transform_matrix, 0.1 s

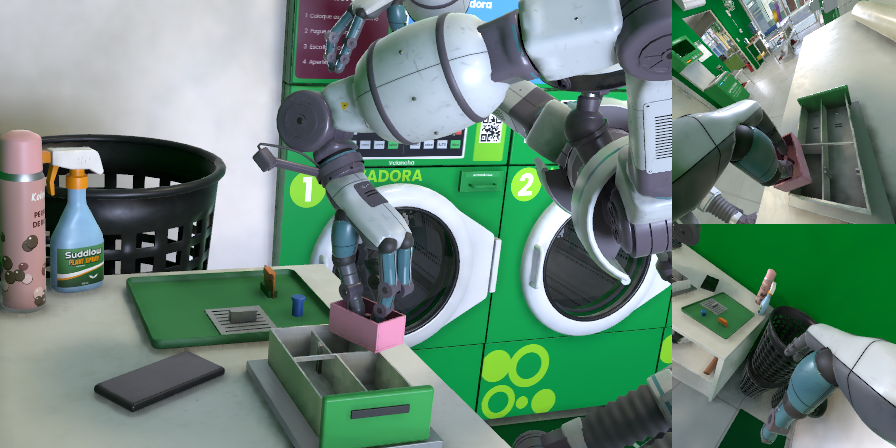R 555 -161 332, -1 0 -100, 90 43 -1, 119, tips 21 -14 152, 30 130 154, 6 130 155. L 536 512 105, -4 3 -100, 79 -61 -5, 4, tips 21 -40 153, 24 -76 155, 9 -54 93. Camera 562 1647 550, 2 -96 -28, -100 -4 7
right matrix: -0.435 0.900 -0.006 0.555 0.900 0.435 -0.001 -0.161 0.001 -0.006 -1.000 0.332; gripper: 0.119; thumb: 0.021 -0.014 0.152; index: 0.030 0.130 0.154; middle: 0.006 0.130 0.155
left matrix: 0.612 0.790 -0.036 0.536 0.791 -0.612 0.029 0.512 0.000 -0.046 -0.999 0.105; gripper: 0.004; thumb: 0.021 -0.040 0.153; index: 0.024 -0.076 0.155; middle: 0.009 -0.054 0.093

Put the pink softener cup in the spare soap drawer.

right matrix: -0.435 0.900 -0.006 0.555 0.900 0.435 -0.001 -0.161 0.002 -0.005 -1.000 0.333
left matrix: 0.613 0.790 -0.036 0.536 0.790 -0.612 0.028 0.512 0.001 -0.045 -0.999 0.099
